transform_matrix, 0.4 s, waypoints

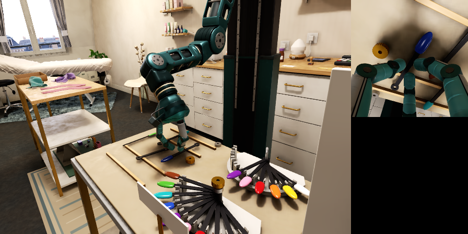R 478 22 54, -8 3 -100, -33 -94 0, 15, tips 0 -16 152, 14 8 153, -14 8 152. Base. Camera 942 424 377, -71 -61 -35, -63 77 -6
matrix: 0.940 -0.330 -0.085 0.478 -0.328 -0.944 0.033 0.022 -0.091 -0.003 -0.996 0.054; gripper: 0.015; thumb: 0.000 -0.016 0.152; index: 0.014 0.008 0.153; middle: -0.014 0.008 0.152
base: 0.000 0.000 0.000

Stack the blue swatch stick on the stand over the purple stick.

matrix: 0.942 -0.322 -0.093 0.459 -0.320 -0.947 0.032 0.017 -0.098 -0.001 -0.995 0.039; thumb: 0.000 -0.016 0.153; middle: -0.013 0.008 0.153
